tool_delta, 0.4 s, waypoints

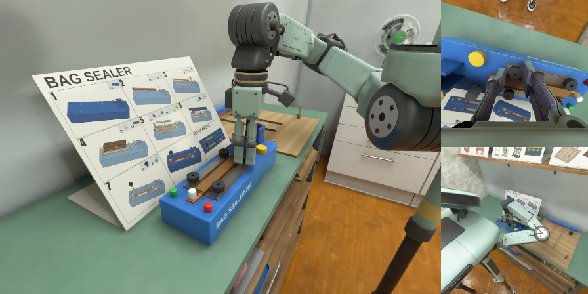R 58 231 439, 0 100 -1, -29 -1 -96, 31. Base. Camera 323, 0 45 89, 100 0 0

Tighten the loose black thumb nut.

R499500500500500451485 B500500500
